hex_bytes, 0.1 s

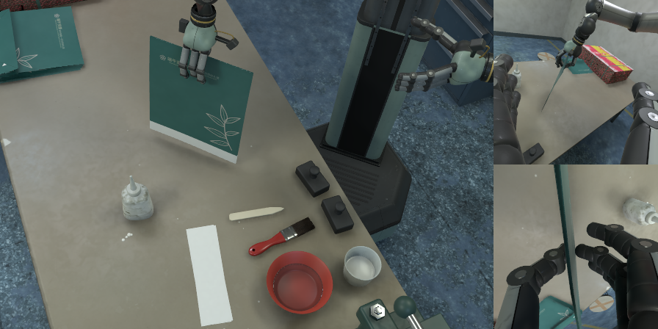R -73 1110 1015, -9 98 -18, -36 -20 -91, 0, tips 0 -11 145, 23 21 147, 0 7 143, -23 22 147. L 387 875 871, -95 7 30, 28 -26 93, 126, tips 0 76 145, 23 -74 147, 0 -74 147, -23 -74 147. Camera 1425, 4 83 55, 100 -5 0

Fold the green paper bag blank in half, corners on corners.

800800800800800800FFF800800800800800800800800800800800800800800800800800800000800800800800800800800800800800800800
